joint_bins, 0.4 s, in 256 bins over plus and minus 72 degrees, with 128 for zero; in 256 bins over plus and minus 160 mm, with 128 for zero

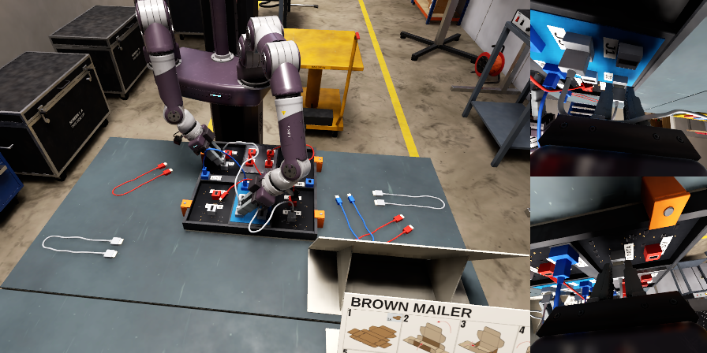R joints -38 28 53 87 95 33 -159, 286 139 76, -15 56 -81, -96 -26 0, 23. L joints 35 53 27 70 -134 -57 34, 471 312 86, 17 -62 -76, 97 25 0, 23. Torso joints 760. Base. Camera 1063 604 837, -68 -26 -69, -35 94 0

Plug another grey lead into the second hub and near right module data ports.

127 127 130 128 130 128 127 0 128 128 128 128 128 128 128 1 128 128 128 128
